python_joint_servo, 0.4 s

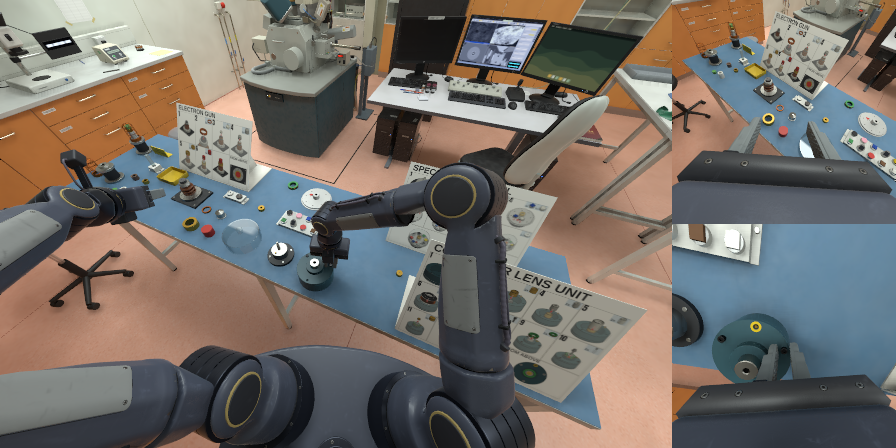R joints -25 56 16 93 -39 52 -113, 422 66 69, 0 -1 -100, -4 -100 1, 17. L joints -8 -13 -44 111 -2 15 151, 413 525 331, 77 28 -58, 35 -94 0, 66. Torso joints 569. Base. Camera 48 10 728, 63 7 -77, 11 -99 0
right.servo_j([-0.429, 0.984, 0.278, 1.618, -0.689, 0.903, -1.965])
right.gripper.move(0.017)
left.servo_j([-0.141, -0.228, -0.767, 1.939, -0.029, 0.259, 2.631])
left.gripper.move(0.066)
torso.move(0.569)
base.move(0.000, 0.000, 0.000)

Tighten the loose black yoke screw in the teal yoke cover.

right.servo_j([-0.429, 0.983, 0.276, 1.620, -0.687, 0.903, -1.962])
right.gripper.move(0.000)
left.servo_j([-0.139, -0.228, -0.764, 1.940, -0.030, 0.259, 2.632])
